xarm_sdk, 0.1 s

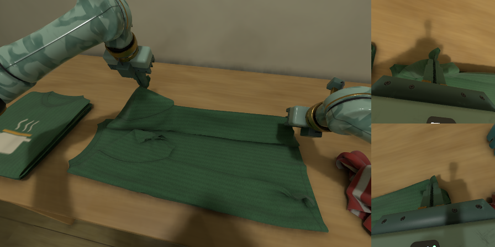R 601 -240 871, 60 0 -80, -1 -100 -1, 4. L 596 237 962, 38 1 -92, 1 -100 -1, 3. Base. Head 12 48. Camera 200 16 1245, 66 14 -74, 21 -98 0
right.set_servo_cartesian([601.1, -239.6, 871.2, -179.5, -37.2, -0.8])
right.set_gripper_position(31)
left.set_servo_cartesian([595.6, 236.8, 962.0, -179.6, -22.6, 0.3])
left.set_gripper_position(26)
base.move(0.0, 0.0, 0.0)
head.move(11.9, 47.9)

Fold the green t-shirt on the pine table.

right.set_servo_cartesian([599.3, -239.9, 870.2, -180.0, -39.8, -0.4])
right.set_gripper_position(0)
left.set_servo_cartesian([592.6, 237.2, 957.2, -179.6, -25.1, 0.3])
left.set_gripper_position(42)
base.move(-0.1, 0.0, 0.0)
head.move(12.1, 47.9)
